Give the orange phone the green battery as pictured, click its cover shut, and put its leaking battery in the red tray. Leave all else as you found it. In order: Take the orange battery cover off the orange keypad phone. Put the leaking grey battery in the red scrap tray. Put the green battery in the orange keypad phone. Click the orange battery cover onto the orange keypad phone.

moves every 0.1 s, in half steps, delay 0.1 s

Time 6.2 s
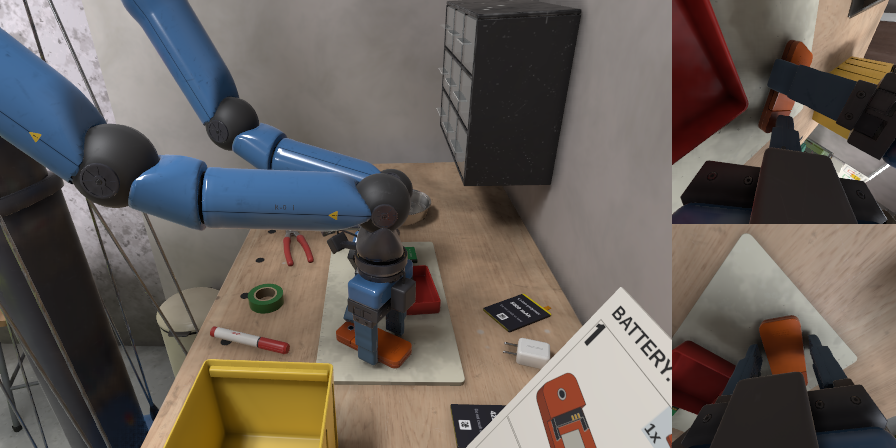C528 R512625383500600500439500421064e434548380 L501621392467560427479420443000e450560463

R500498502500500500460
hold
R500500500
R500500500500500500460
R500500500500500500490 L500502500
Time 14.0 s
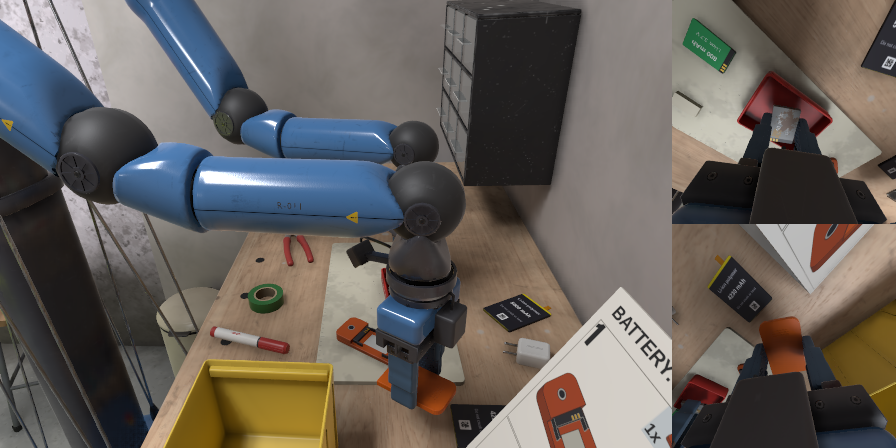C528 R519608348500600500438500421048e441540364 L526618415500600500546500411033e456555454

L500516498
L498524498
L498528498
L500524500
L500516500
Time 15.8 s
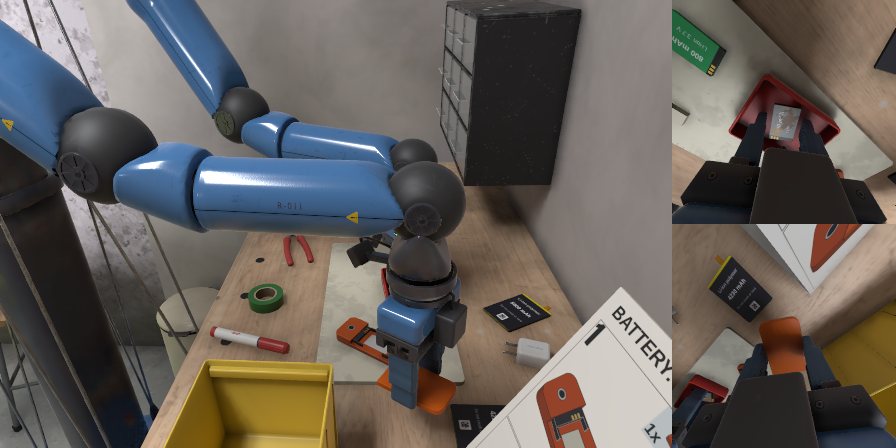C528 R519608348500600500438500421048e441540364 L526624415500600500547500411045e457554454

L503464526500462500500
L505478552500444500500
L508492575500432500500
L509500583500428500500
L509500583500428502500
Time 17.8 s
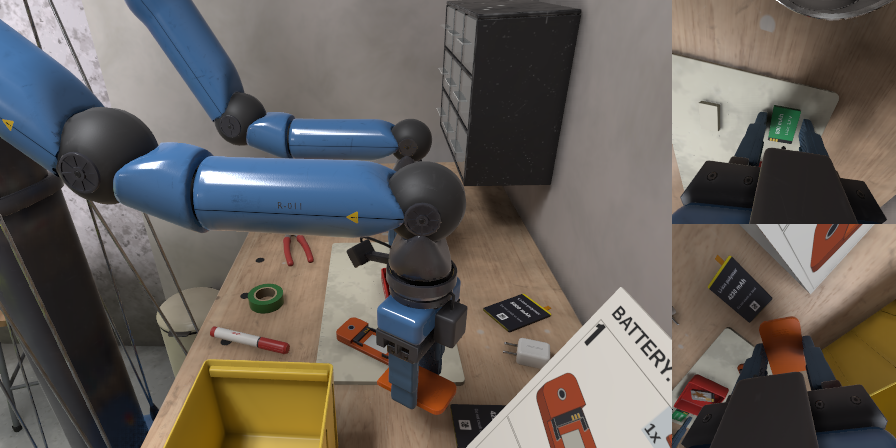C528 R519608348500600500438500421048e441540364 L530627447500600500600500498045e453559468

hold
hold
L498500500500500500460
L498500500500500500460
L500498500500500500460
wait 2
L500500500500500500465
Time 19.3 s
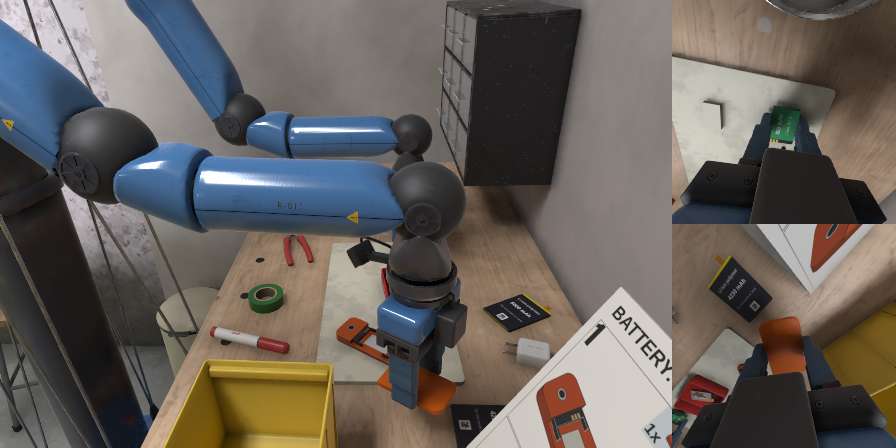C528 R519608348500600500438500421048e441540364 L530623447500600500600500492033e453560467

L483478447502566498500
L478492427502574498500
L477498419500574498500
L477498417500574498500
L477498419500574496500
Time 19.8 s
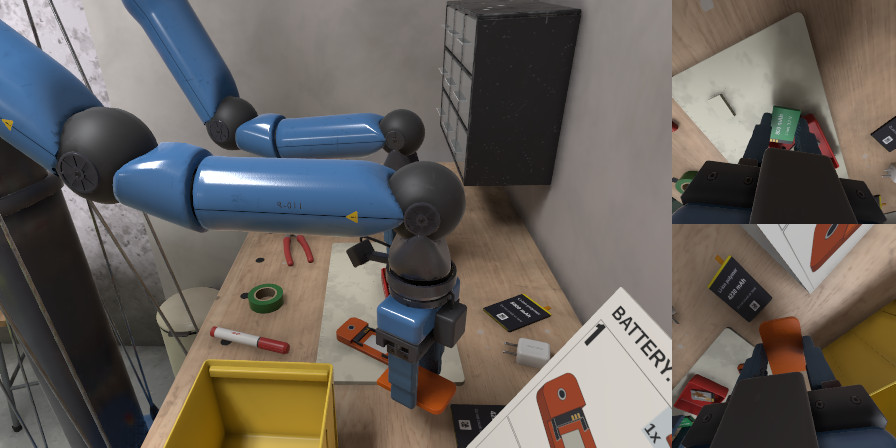C528 R519608348500600500438500421048e441540364 L525618431503600501575498434033e450560462

L477500419500574496500
L475500418500574498500
L475498418500574498500
L475500416500574496500
L475500416502574496500
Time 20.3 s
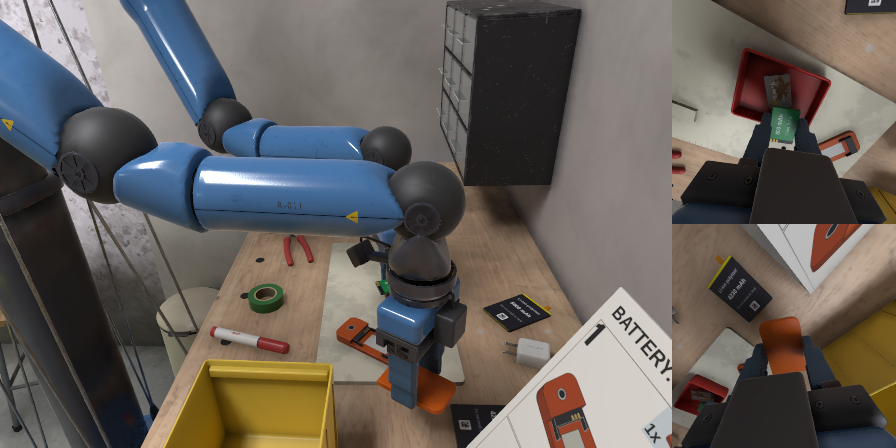C528 R519608348500600499438500421048e441540364 L518618408506600499512498401033e449559454

L475498416502574498500
L476500423500572498500
L480506435500566498500
L485510453500546498500
L491516475500520498500
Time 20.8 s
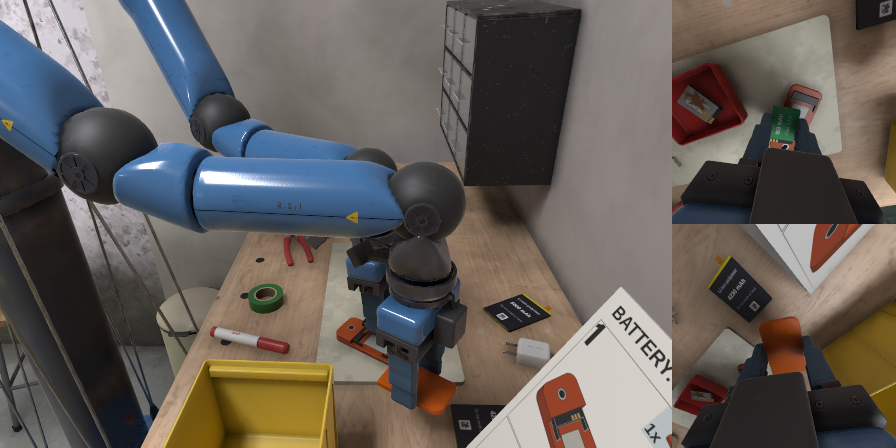C528 R519608348500600500438500421048e441540364 L512619386507600496446500416033e450554443

L496516494
L500508500
hold
hold
hold
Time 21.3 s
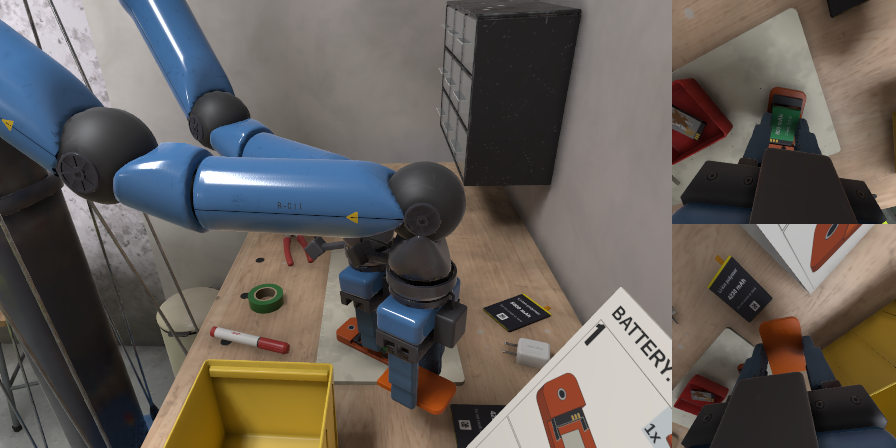C528 R519608348500600500438500421048e441540364 L511622383507600495438501421033e450553441

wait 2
L500502500498502500500
L500506500
L500508502500502500500
L498506502
hold
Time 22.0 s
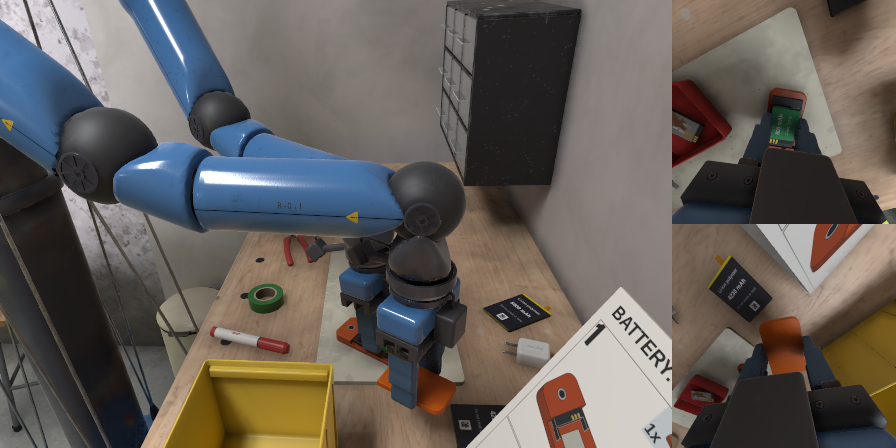C528 R519608348500600500438500421048e441540364 L511623383507600494437500422033e450553442

L496502502502500502500
L498502502504500506500
L498504502506500508500
L498504500508500508500
L498504500506500506500
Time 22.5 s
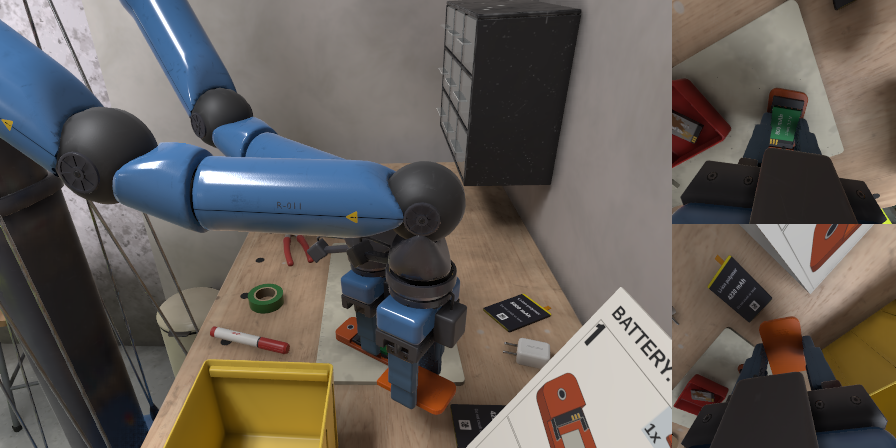C528 R519608348500600500438500421048e441540364 L510624383503600497437500422033e452551440

L500502500
hold
L500500502500500500500
hold
L500502500500500500513
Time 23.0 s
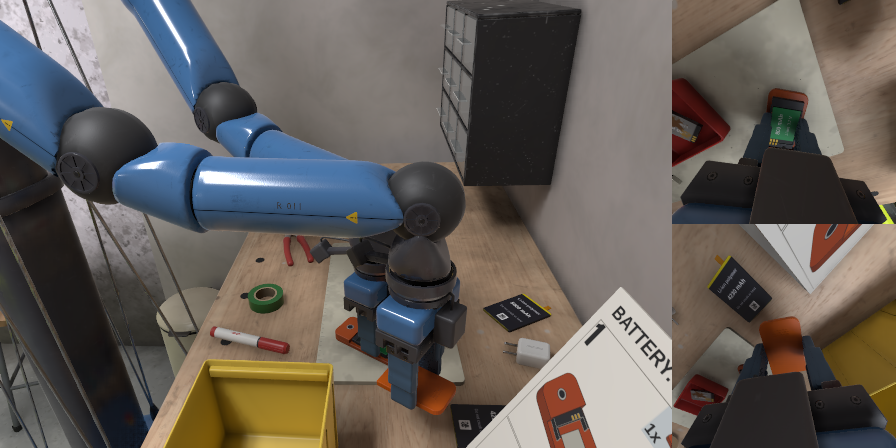C528 R519608348500600500438500421048e441540364 L510625384500600500437500422033e454549438

hold
hold
hold
L500498500
L500490500
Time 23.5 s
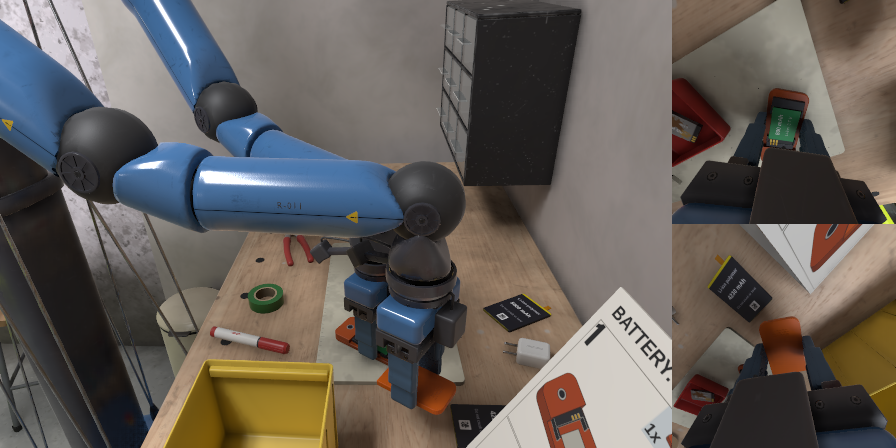C528 R519608348500600500438500421048e441540364 L510625384500600500437500422046e454549438

R500500502 L500478502
R497502514 L501462512
R492506530 L502452528
R487514555 L503464556
R483520579 L505482580
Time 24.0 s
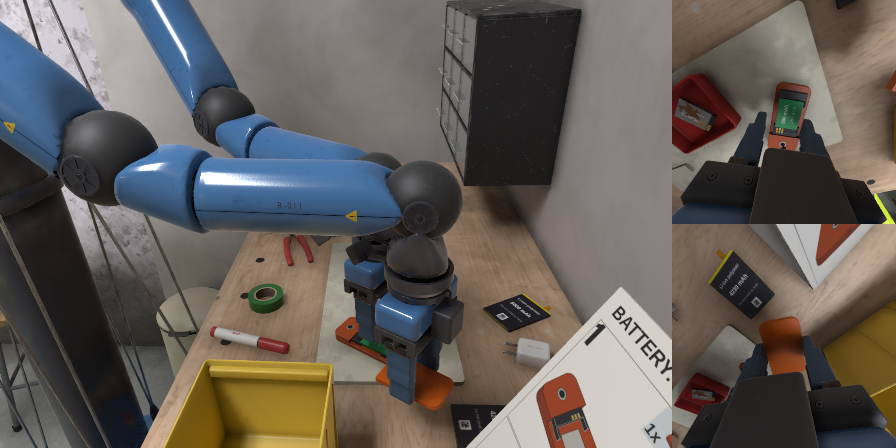C528 R518609350500600500438500421048e440541365 L511619385500600500437500422046e452552441

R481524593 L507494591
R480526597 L507494591
R481528591502502500500 L505494582
R481528581 L506496568
R489526551 L503498548
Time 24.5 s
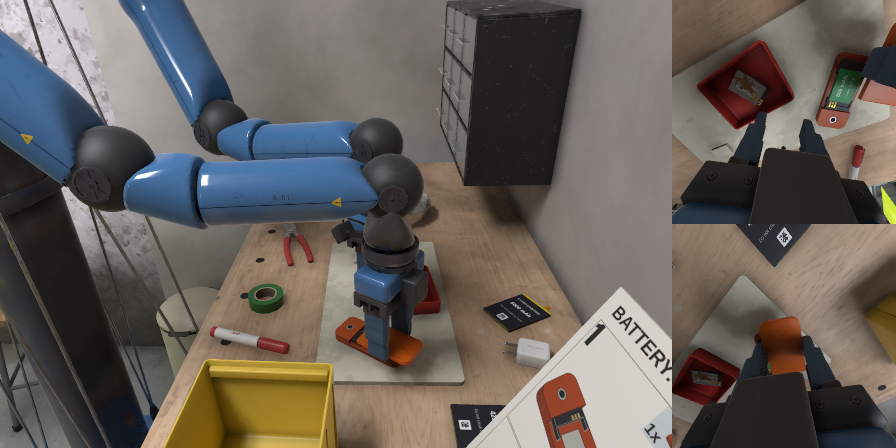C528 R513616375500600499438500422048e434548377 L513614410500600499437500422046e447560455

R495524522 L500498528
R498514506 L501500512
R500504502500500500500
R500500500
hold
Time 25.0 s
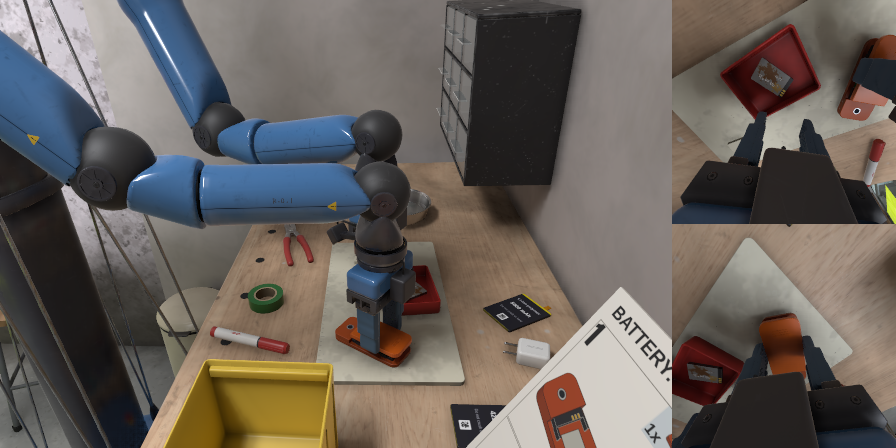C528 R511621383500600500438500422048e433549380 L513614417500600500437500422046e445561459

R498500500
R500506500
R502510500
R502510500
R500510500
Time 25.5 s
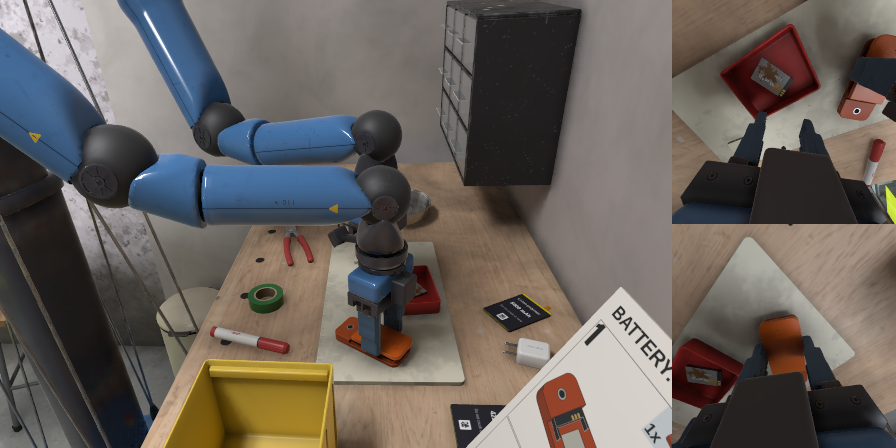C528 R512622383500600500438500422048e433548380 L513614417500600500437500422046e445561459

R498506502
R496504504
R496508504
R498512500
R498518500
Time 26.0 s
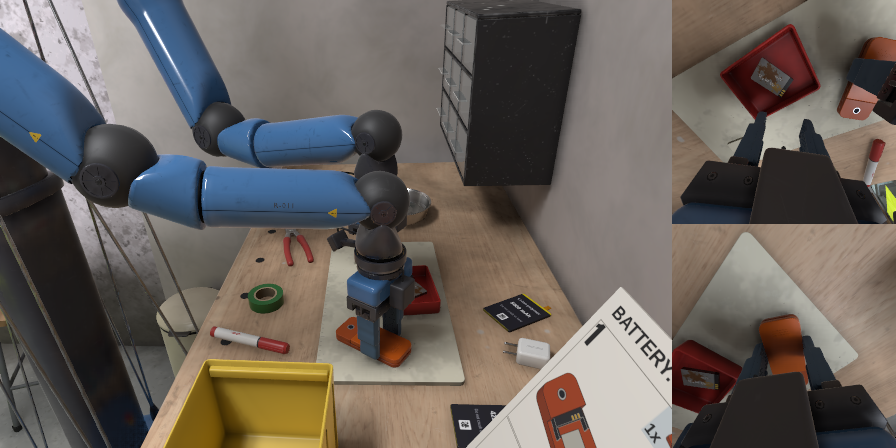C528 R511624383500600500438500422048e433548380 L513614417500600500437500422046e445561458

R498526500
R498526500
hold
R498514500
R498506500
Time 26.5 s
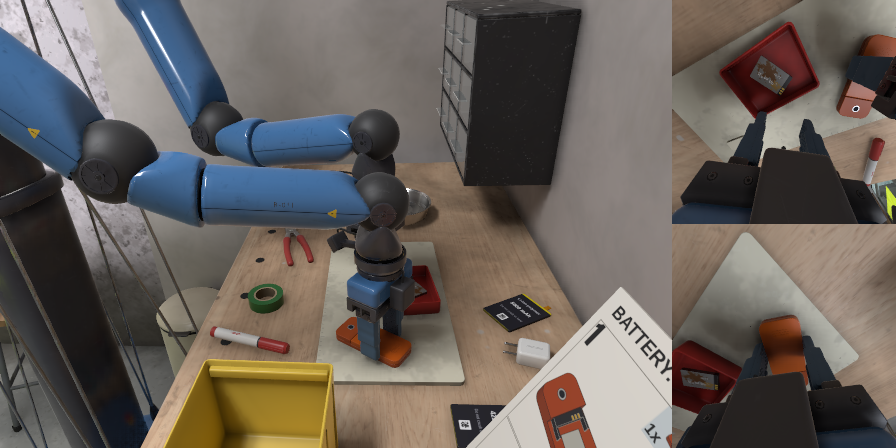C528 R511624383501600500438500422048e434547380 L513613417500600500437500422046e445561458

R498504500
hold
hold
hold
R498504500500498502518
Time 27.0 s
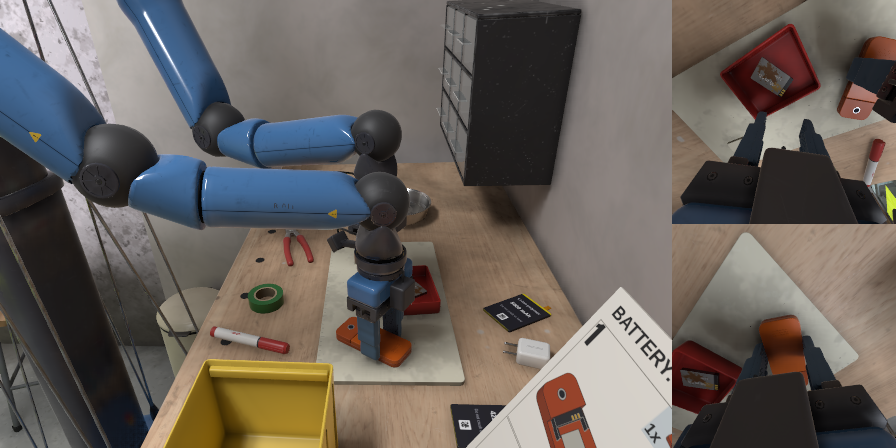C528 R511624383500600500438500422048e433548380 L513614417500600500437500422046e445561459

hold
R498504500500500500500
hold
hold
hold
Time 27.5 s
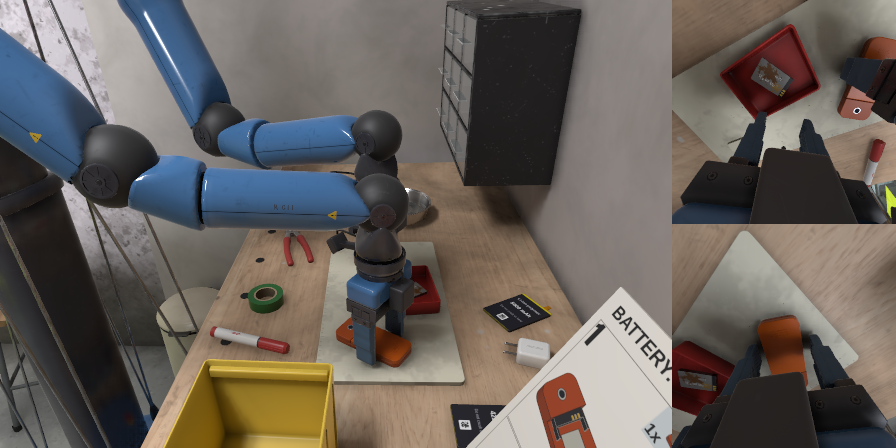C528 R511625383500600500438500422066e433548380 L513614417500600500437500422046e445561459

hold
R500490502
R500480500
R498464500
R500450500
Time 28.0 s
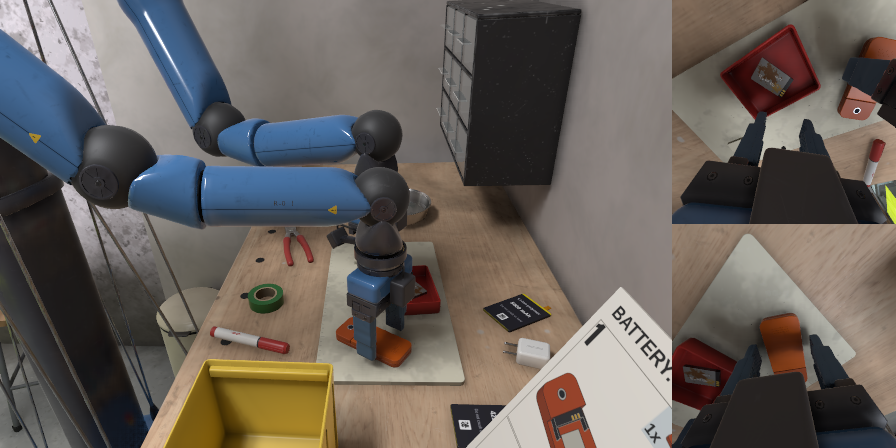C528 R511622383500600500438500421066e433548380 L513614417500600500437500422046e445561459

R500444500
R500446500
R500460500
R500476500
R500490500
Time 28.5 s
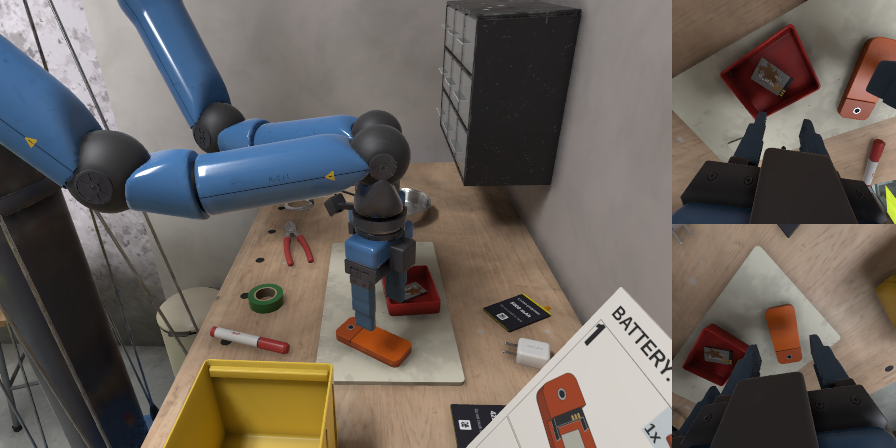C528 R511609383500600500438500421066e431550380 L513614417500600500437500422046e445561459

hold
hold
hold
hold
hold
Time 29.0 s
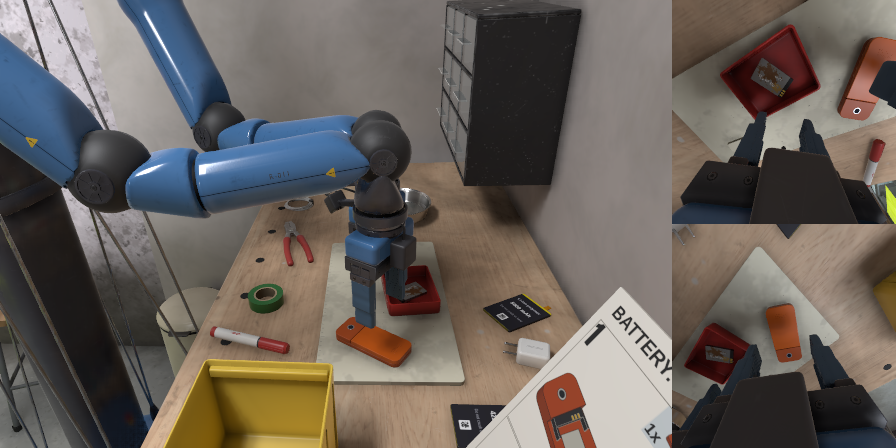C528 R511608383500600500438500422066e431550380 L513614417500600500437500422046e445561459

hold
hold
hold
hold
hold
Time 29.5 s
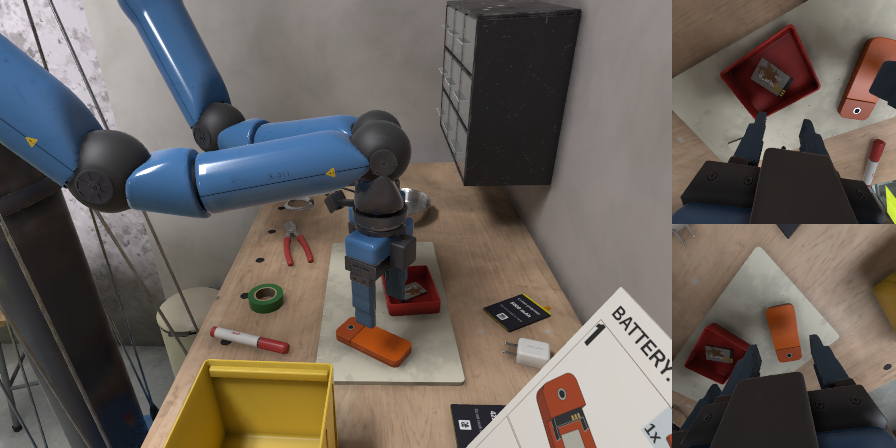C528 R511608383500600500438500422066e431550380 L513614417500600500437500422046e445561459

done
